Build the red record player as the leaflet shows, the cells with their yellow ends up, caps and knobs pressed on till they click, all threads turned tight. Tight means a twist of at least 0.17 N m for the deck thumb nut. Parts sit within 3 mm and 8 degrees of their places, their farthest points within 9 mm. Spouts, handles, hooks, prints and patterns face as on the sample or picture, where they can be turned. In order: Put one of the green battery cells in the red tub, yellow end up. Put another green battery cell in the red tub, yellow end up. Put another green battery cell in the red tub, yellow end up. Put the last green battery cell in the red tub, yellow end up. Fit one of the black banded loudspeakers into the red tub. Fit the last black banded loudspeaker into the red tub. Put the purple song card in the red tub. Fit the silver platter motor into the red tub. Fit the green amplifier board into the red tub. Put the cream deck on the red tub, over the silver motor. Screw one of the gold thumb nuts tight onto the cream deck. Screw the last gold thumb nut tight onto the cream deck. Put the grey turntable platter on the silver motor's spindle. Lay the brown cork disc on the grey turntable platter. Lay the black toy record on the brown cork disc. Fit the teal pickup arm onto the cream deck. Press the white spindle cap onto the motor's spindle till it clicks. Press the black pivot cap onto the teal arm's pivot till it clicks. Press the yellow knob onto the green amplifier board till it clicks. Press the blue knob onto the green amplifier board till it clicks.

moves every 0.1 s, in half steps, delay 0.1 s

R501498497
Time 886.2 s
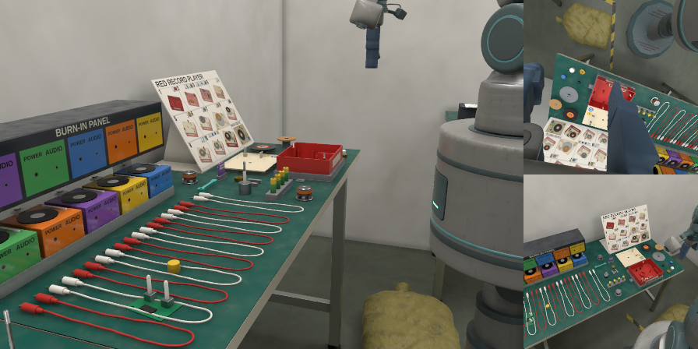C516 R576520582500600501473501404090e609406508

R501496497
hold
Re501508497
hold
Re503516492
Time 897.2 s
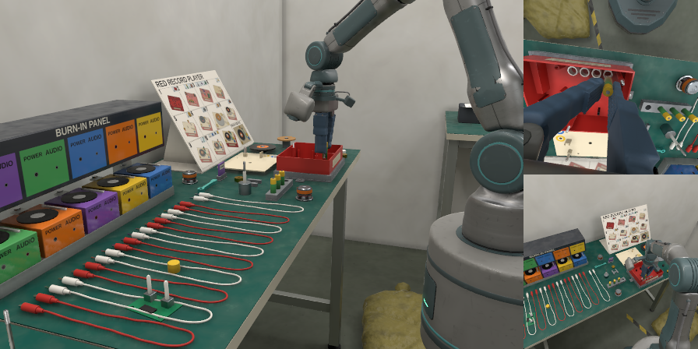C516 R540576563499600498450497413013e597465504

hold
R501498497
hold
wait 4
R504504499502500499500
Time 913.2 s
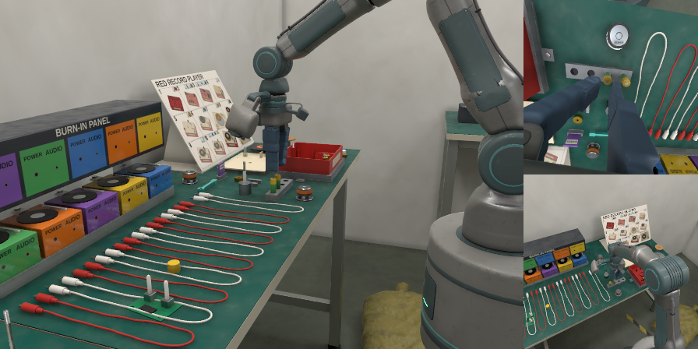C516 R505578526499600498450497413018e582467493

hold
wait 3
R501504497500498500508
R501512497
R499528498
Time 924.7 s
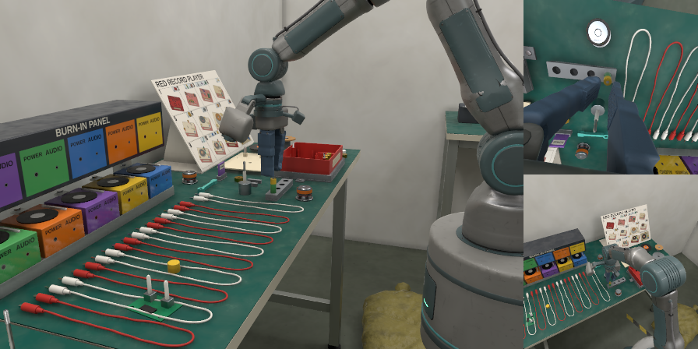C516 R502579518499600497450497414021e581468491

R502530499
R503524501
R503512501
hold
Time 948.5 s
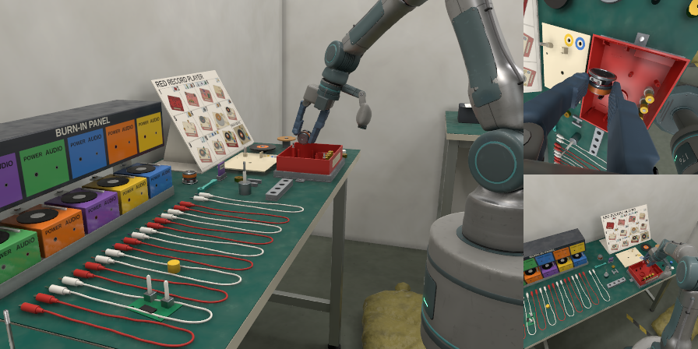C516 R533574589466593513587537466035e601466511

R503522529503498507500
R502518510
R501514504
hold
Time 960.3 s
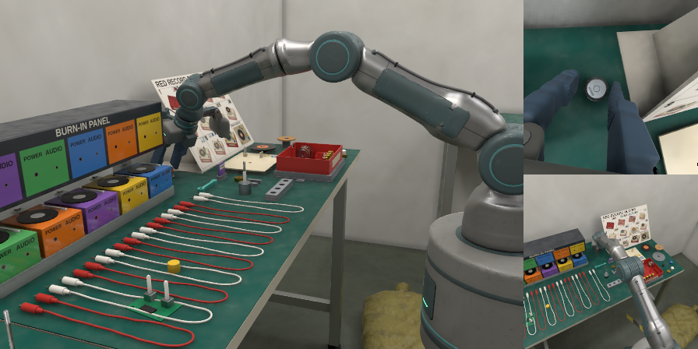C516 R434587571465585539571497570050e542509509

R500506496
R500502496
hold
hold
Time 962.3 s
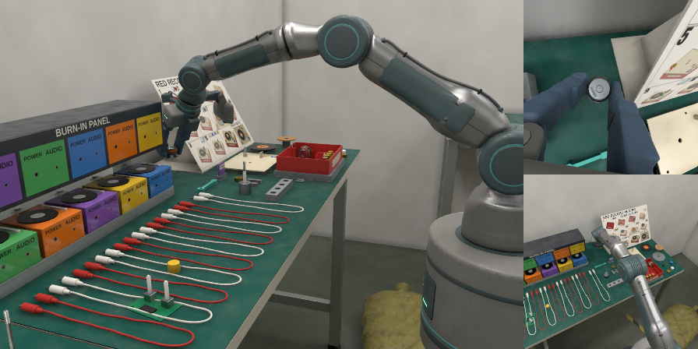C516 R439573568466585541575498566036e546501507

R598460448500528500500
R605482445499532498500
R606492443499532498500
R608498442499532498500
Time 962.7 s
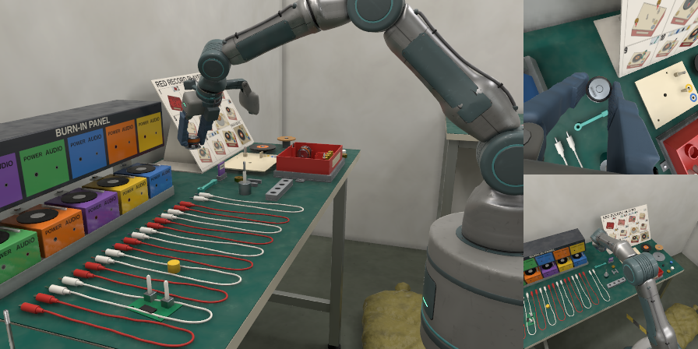C516 R458566557475584547587498549036e559484498

R610498441499532498500
R609498444499532496500
R608500442499532496500
R608500442499532498500
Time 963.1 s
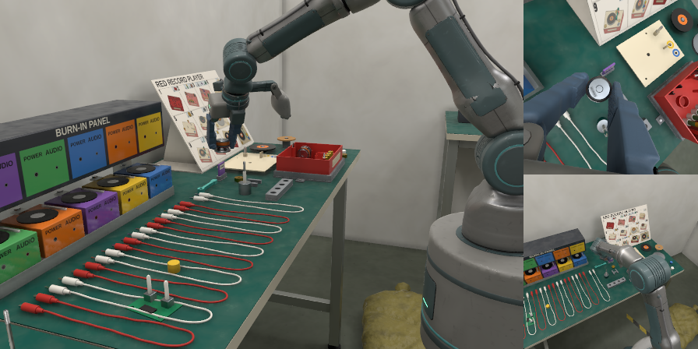C516 R479566546485585551595498530036e571473490

R608498442499532498500
R609498444499532498500
R608500442499532498500
R608502442499532498500
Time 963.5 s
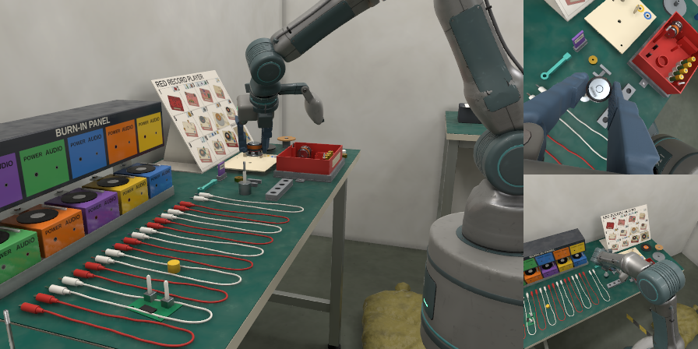C516 R501566534497585553600499508036e583466483

R606506443499532498500
R601524445499532498500
R591546449499528498500
R571566461499522498500
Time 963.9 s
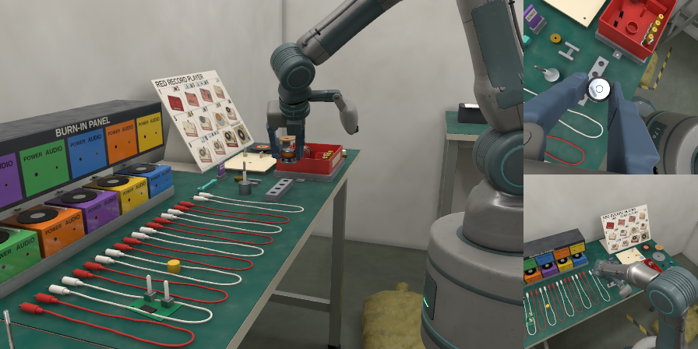C516 R521569523508584553599499487036e593461479

R548576474499514498500
R525568486497508499500
R512550493
R506530498
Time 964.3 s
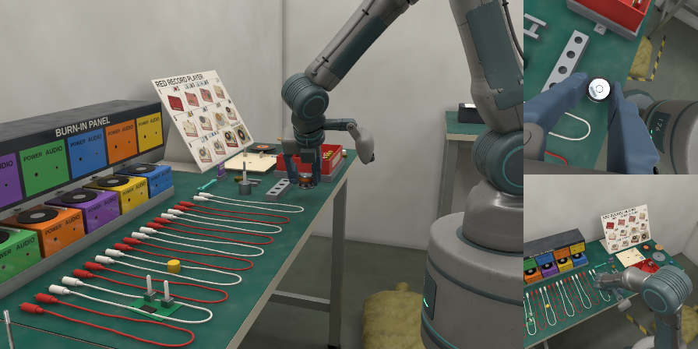C516 R529582518514584552598498478036e589462478

R503518501
R502508499
R502502499
R502498499
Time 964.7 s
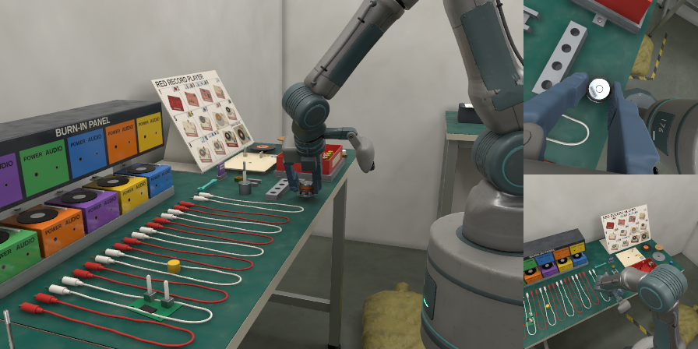C516 R530588518514585551597498478036e586464478

hold
hold
hold
hold
R501498502
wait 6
R502504499499500503500
R502508499498502505500
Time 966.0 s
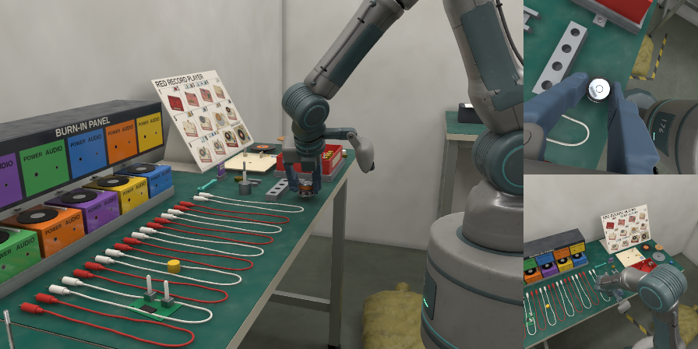C516 R530588518514585551597498478036e586464478

R503512501496502506500
R503510501496500506500
hold
hold
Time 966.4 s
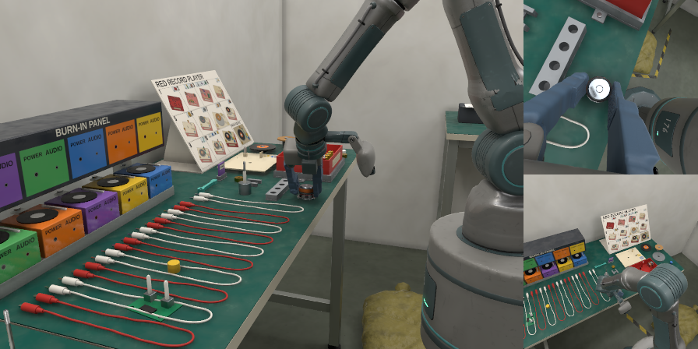C516 R530590518511586549597501477036e586464479

hold
R502498499500500500511
R504498500
hold
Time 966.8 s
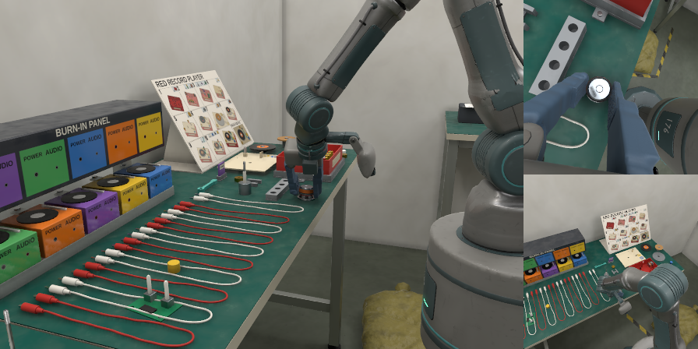C516 R530590518510587549597501477036e586464479

R506496498500502500500
R505496496500510500500
R502494495500520500500
R501496493501536497500
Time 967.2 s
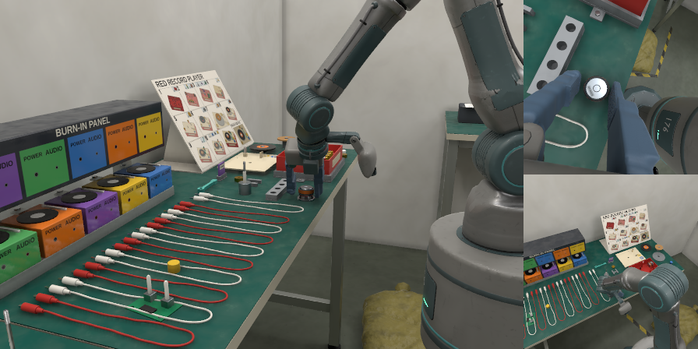C516 R531590518512587549597501475047e586464479

R500496489502552495500
R499496487503564492500
R497494486503570492500
R497494488501572493500
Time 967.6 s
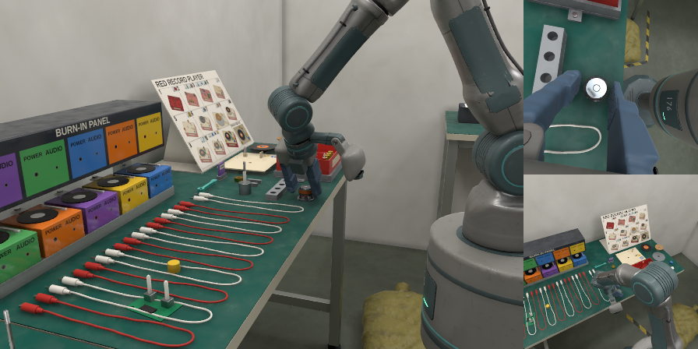C516 R530590516530585543583499444047e578467480

R496496489501572493500
R492496490501572493500
R489496489503572492500
R490496491503574492500
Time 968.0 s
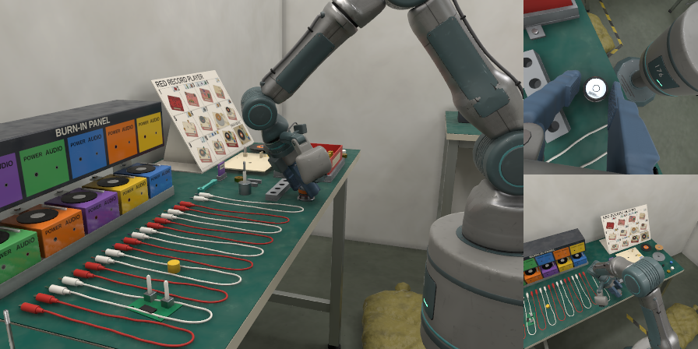C516 R529589514551583522545496411047e567474485

R489498494503572492500
R488498496501572493500
R488498496501572493500
R489498500501566493500
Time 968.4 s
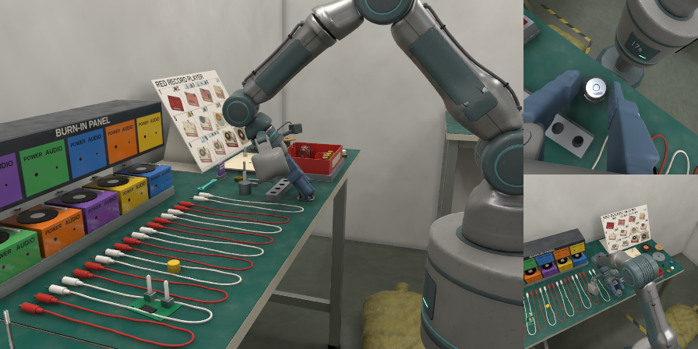C516 R526589512560580494494497400047e561481494

R490498502501558493500
R492500501500544496500
R496500501501532497500
R498500501502518499500
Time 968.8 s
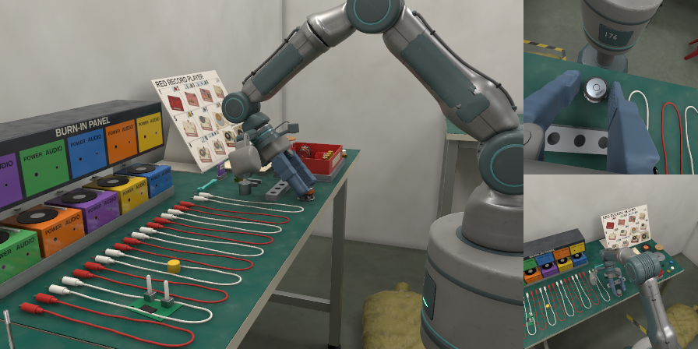C516 R524589512557577470454499411047e559485502

R500498500502510499500
R499498498500504500500
R502498499500502500500
hold
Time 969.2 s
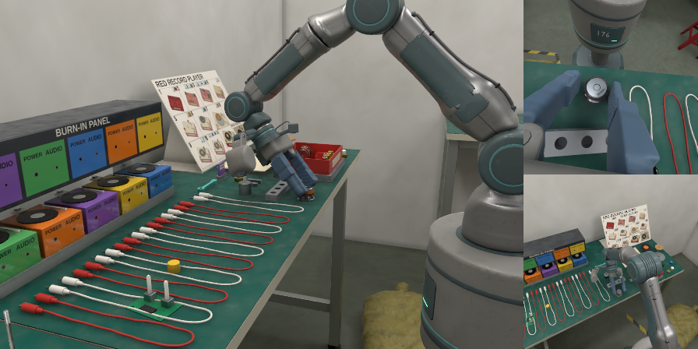C516 R523589513554577465446500416047e560485503

hold
hold
R501498497
hold
hold
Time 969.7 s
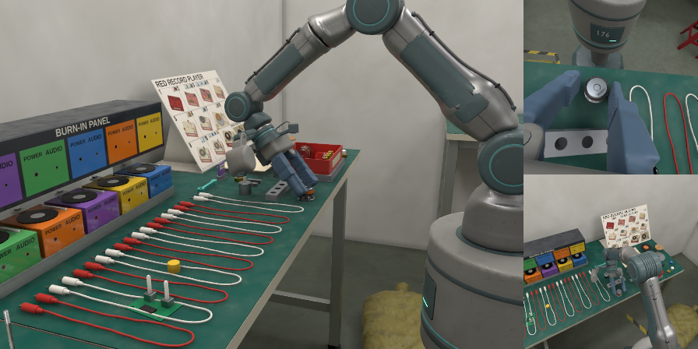C516 R523589513554577465446500416047e560485503

hold
R503502501
R503504503
R503504503
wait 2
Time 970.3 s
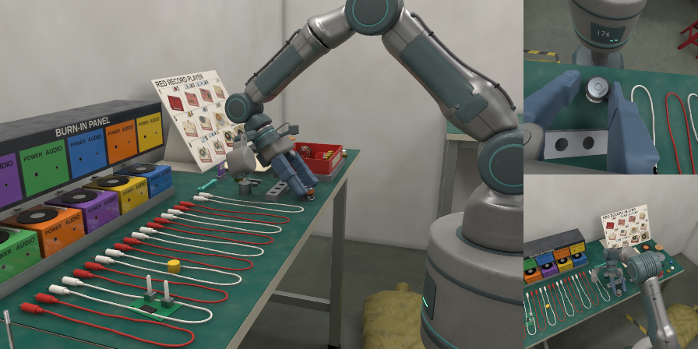C516 R523590513554577465446500416047e559485504

hold
R502496499500500500460
R502496499500500500460
R502498499500500500460
R501498497500500500460
R501498497500500500490
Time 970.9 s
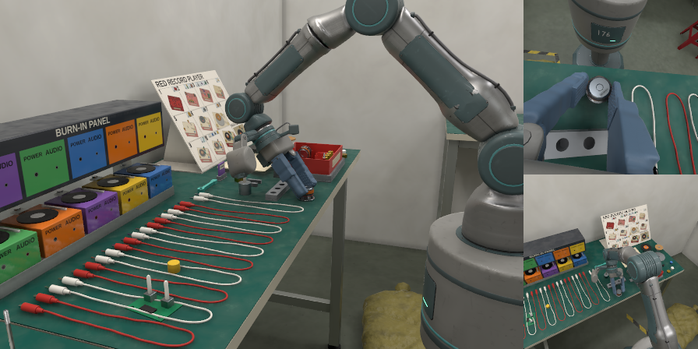C516 R523590513554577465446500416036e559485504

R501498497500500500490
R502498499500500500490
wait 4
R502486499500500504500
R502474499499496509500
R504470500498488522500
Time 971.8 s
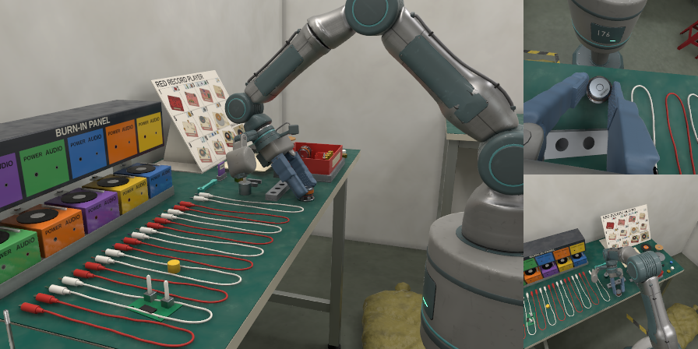C516 R523589513554577465446500416036e560485504

R504476500496480538500
R504482500495474552500
R504486500494472556500
R504492500493470559500
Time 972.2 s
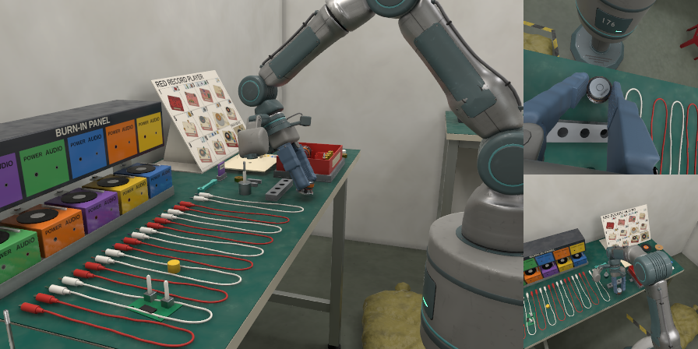C516 R524585514538587468458486410036e571475500

R503496501494468561500
R503496501492468561500
R504494499492470561500
R504496499494470561500
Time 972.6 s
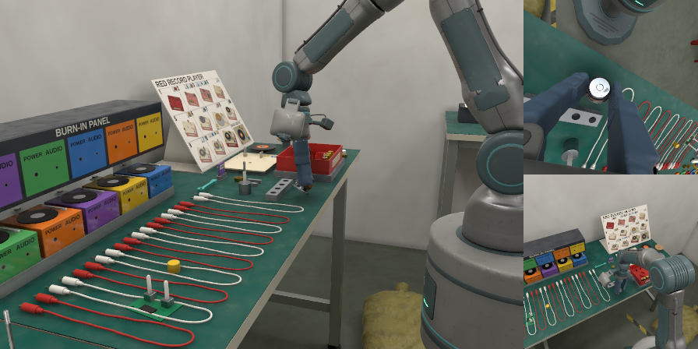C516 R524584514506595469489470405036e587466496

R504496499494470561500
R504496499494468561500
R506496498492468561500
R505496496492468561500
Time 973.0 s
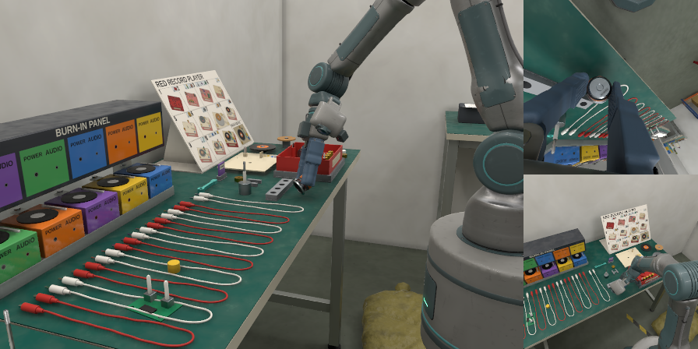C516 R525584514474589462523468408036e597462495

R505496496494470561500
R505498496494472556500
R505502496495476547500
R503506497497482536500
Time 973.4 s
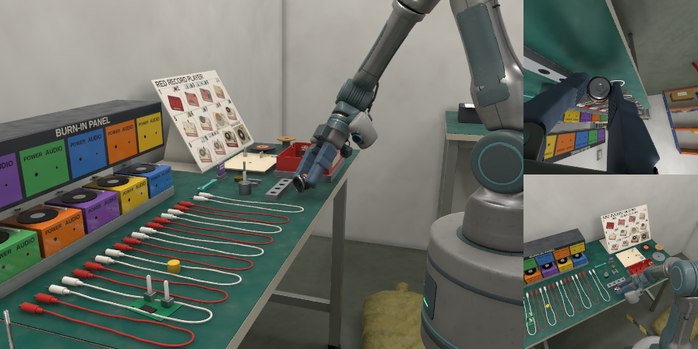C516 R526583513449571450553480418036e599464502

R503508497497488525500
R503510497499492513500
R503512497
hold
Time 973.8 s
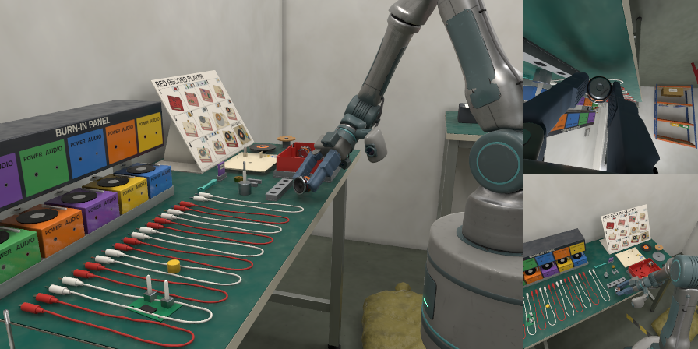C516 R526586513442559444564490424036e596467510

hold
hold
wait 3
R501498497
hold
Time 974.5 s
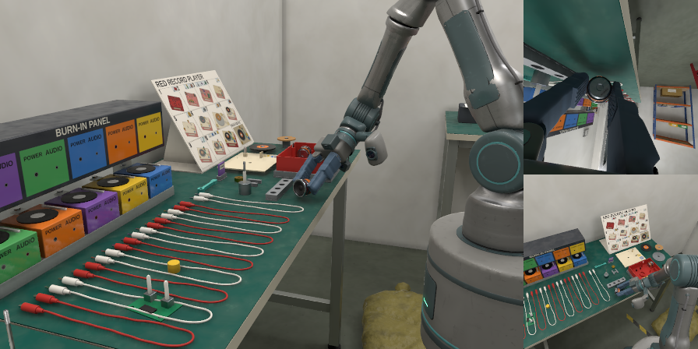C516 R526587513442559443564490424036e595468511

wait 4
R501502497
R501508497
R501512497498500501500
R499510498
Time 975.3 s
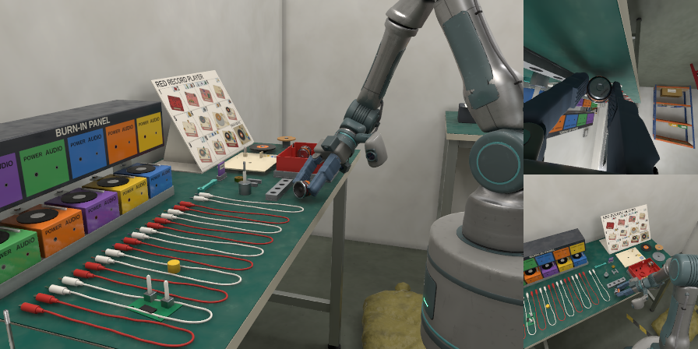C516 R526588513442559443564490424036e595468512

R500506500
hold
hold
hold
R503496497501500502510
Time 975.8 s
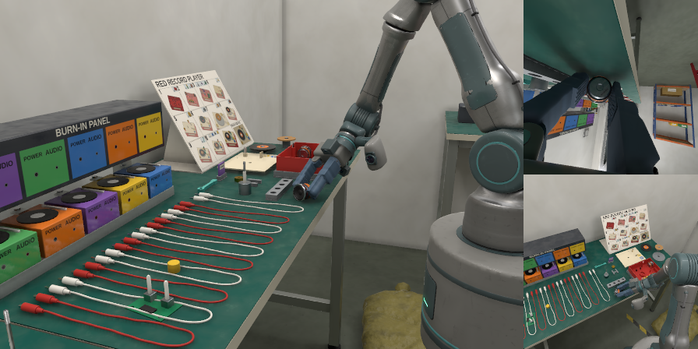C516 R526590513442558443564489424036e593469513

hold
R502496495
R502496495501498497500
R503496497505498491500
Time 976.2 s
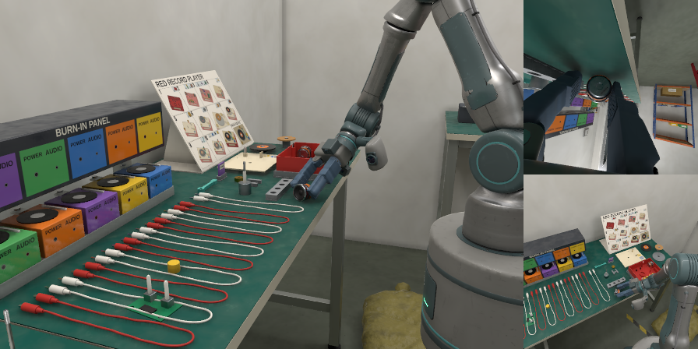C516 R527589513442558443564490424046e594469513

R504496499511496485500
R506498498521494472500
R507498497529492460500
R506496500538492448500
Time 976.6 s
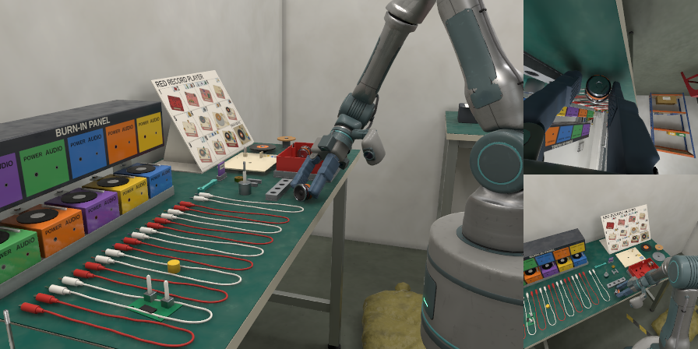C516 R527589513453571448565488425046e595467508

R508496503541490445500
R504496505539490448500
R504496505535490454500
R503496503529492465500
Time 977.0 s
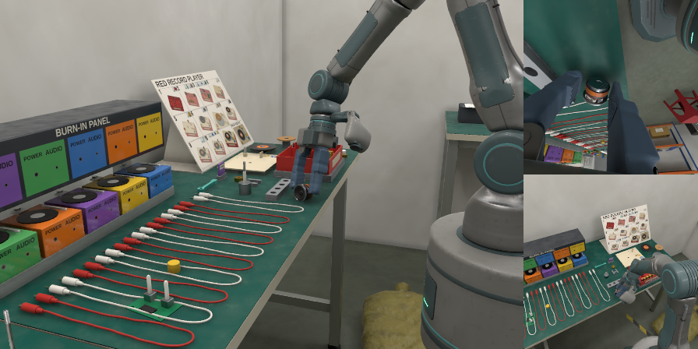C516 R528589513486594468565484426046e595463496

R503498503521494477500
R505498502513498484500
R504498500507498491500
hold
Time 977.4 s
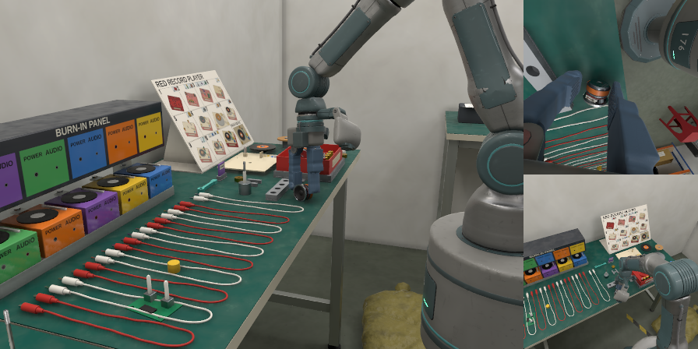C516 R528589514503598481564483425046e591464492

hold
hold
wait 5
R502500499503502501500
R500500500505502502500
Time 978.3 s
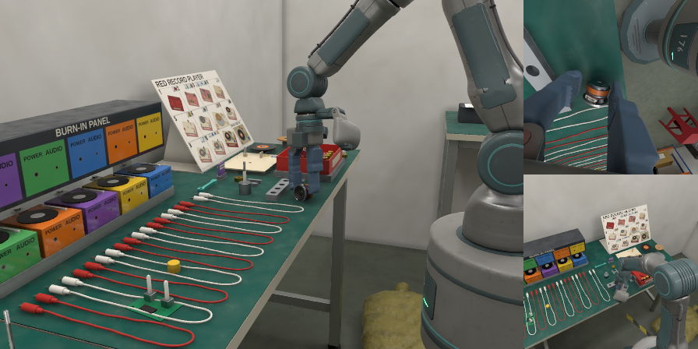C516 R528589514504598481565483426046e590464492

hold
hold
hold
R502498499501500502460
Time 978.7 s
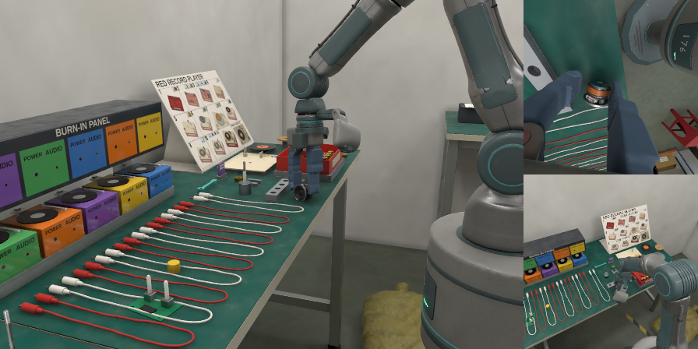C516 R528589514503599483564485425046e591463491

R502498499501500502460
R502498499500500500460
R502498499500500500490
R501498497500500500490
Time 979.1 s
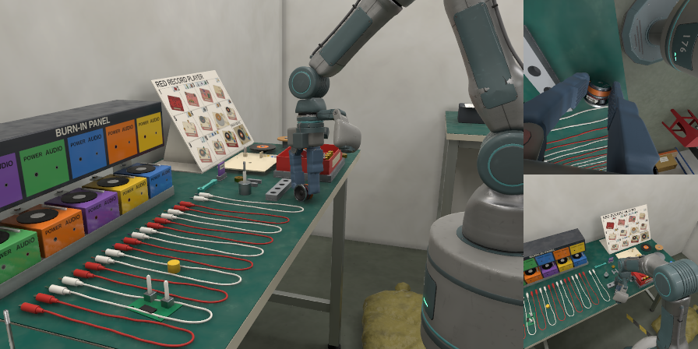C516 R528589514502599483565486425035e591463491

R501498497500500500490
hold
R502498499
hold
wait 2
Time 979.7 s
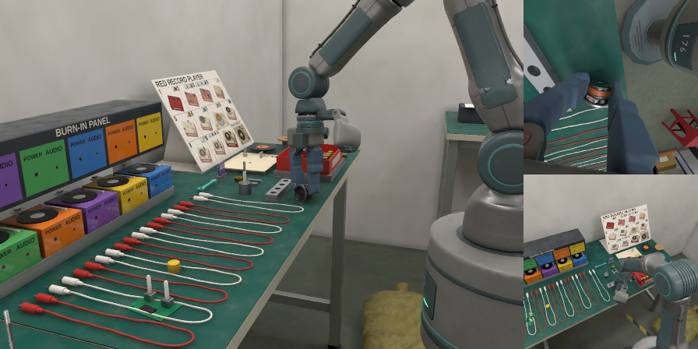C516 R528589514502599483565486425035e591463491

R502484499
R502468499
R502442499
R500422500
R500402500
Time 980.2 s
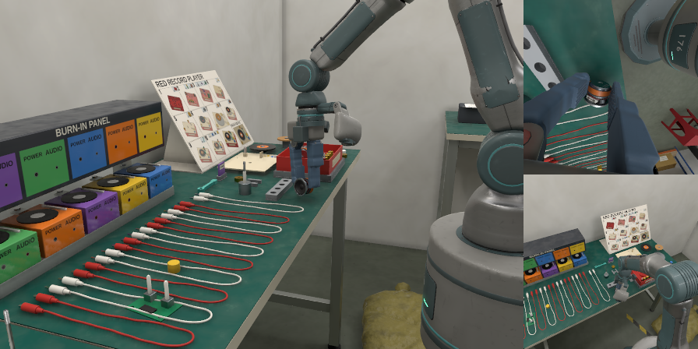C516 R528583514502599483565486425035e594462490

R500392500
R501388504501498502500
R501390513503496503500
R499408541510488509500
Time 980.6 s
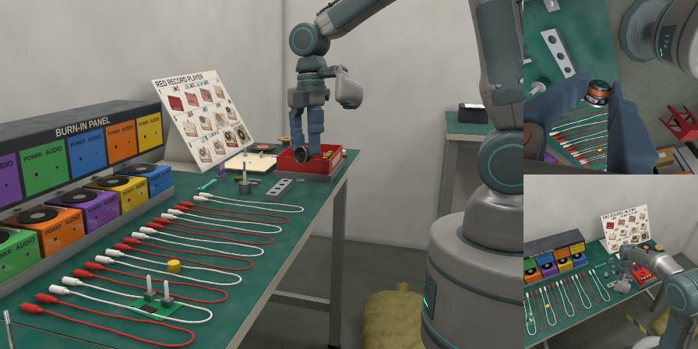C516 R528562514502599484565487425035e604459485

R495432573515482516500
R492464598522476522500
R491484611525472525500
R492496615527470526500
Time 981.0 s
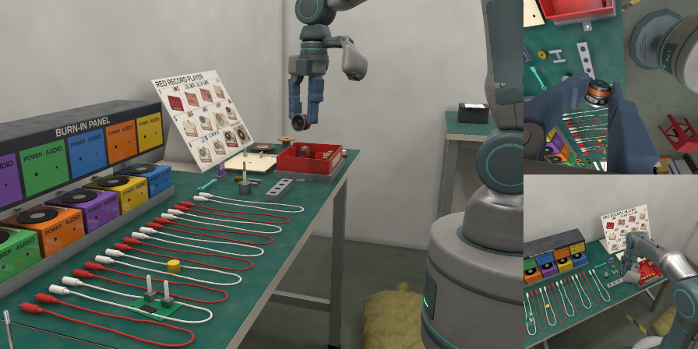C516 R527548527493599492574500432035e609458484

R490498616528472528500
R490500616528472528500
R491504613526472526500
R491528602525474525500
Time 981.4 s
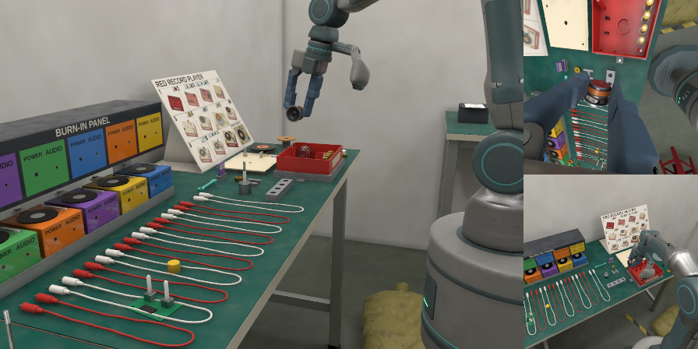C516 R525547550475597507584525451035e610458486

R492554583522480522500
R497584551514488514500
R500600522507494506500
R501600502
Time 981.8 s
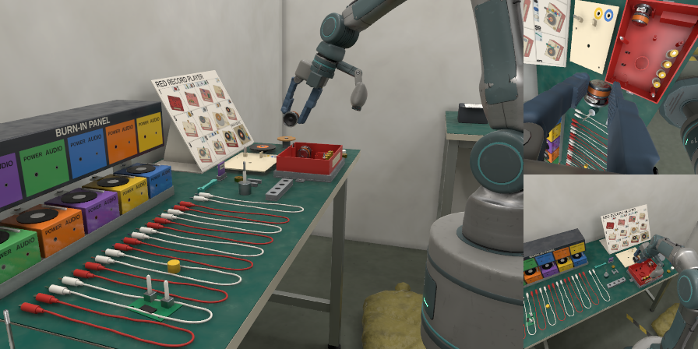C516 R524557568460591515585542468035e607460494

R501586497
R503564497
R503544497
R503526497
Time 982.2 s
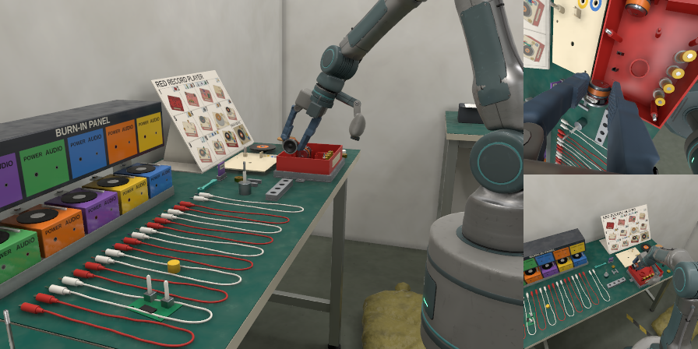C516 R523575569460590515585543469035e601462500

R503516497
hold
hold
hold
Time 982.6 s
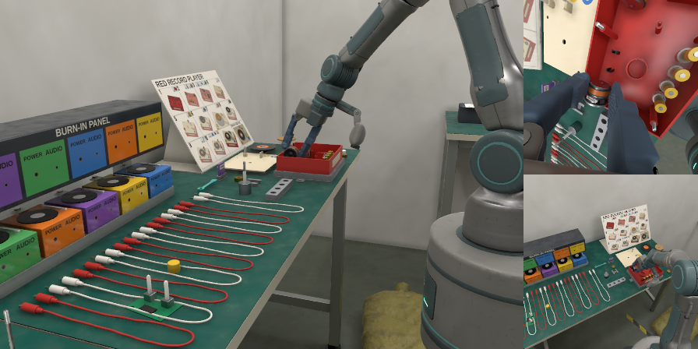C516 R524580569460590515585543469035e600463502

hold
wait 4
R498504494
R496510491500502500500
R496514489
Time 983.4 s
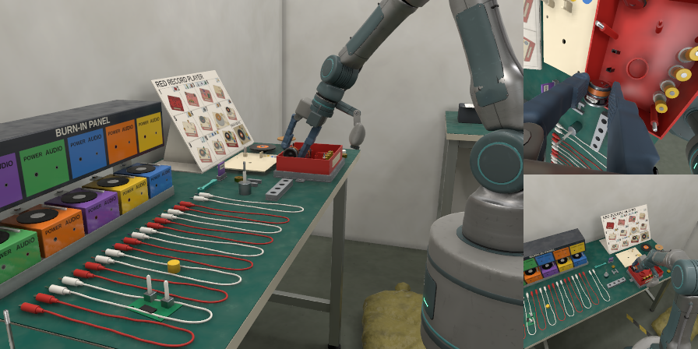C516 R523581568460590515585543469035e599463502

R497512493
R498510494
R501508497
R501508497
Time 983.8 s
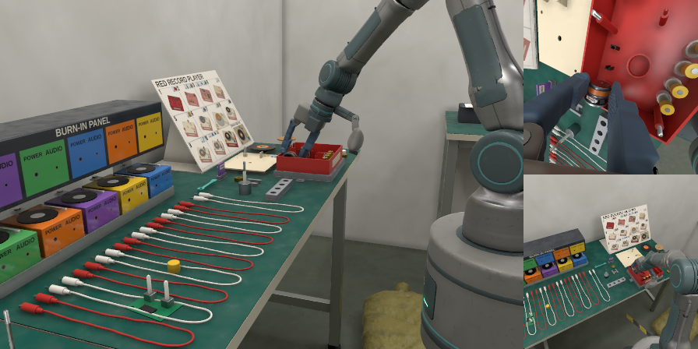C516 R522583567460590515585543469035e598464503

R501506497
R501502497
hold
hold
hold
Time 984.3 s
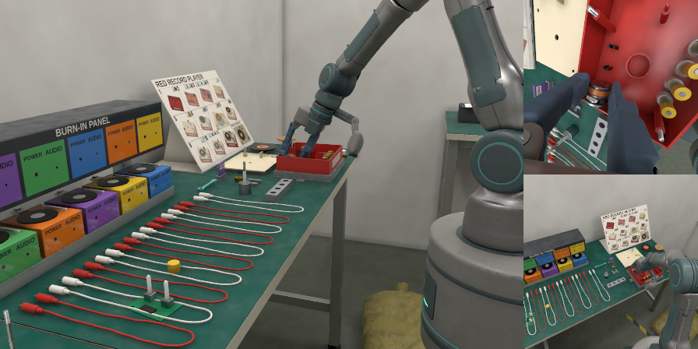C516 R522585567460590515585543469035e597464504

R501504497
R501510497
R501514497
R502510499
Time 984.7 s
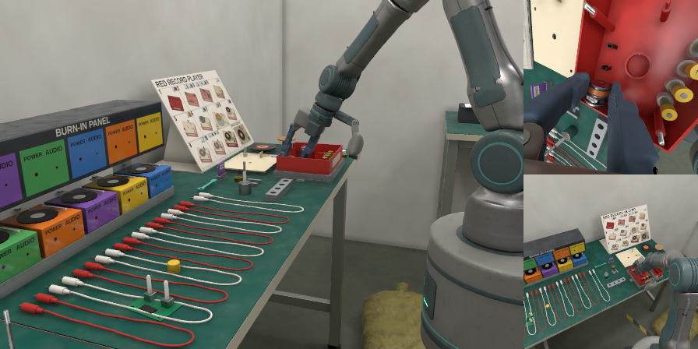C516 R522587567460590515585543469035e597465504

R502506499
R502504499
R501500497
hold
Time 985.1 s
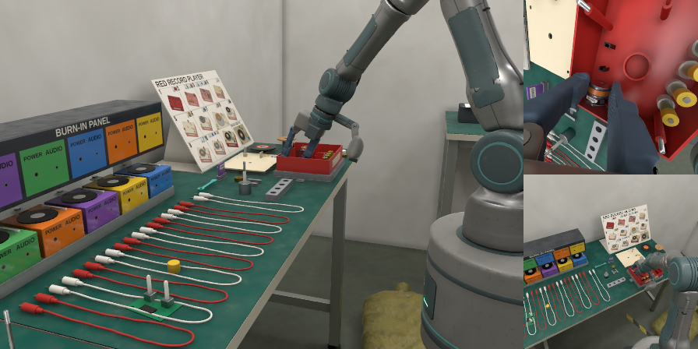C516 R523588567460590515585543469035e596465506

R501498497499500498500
hold
hold
hold
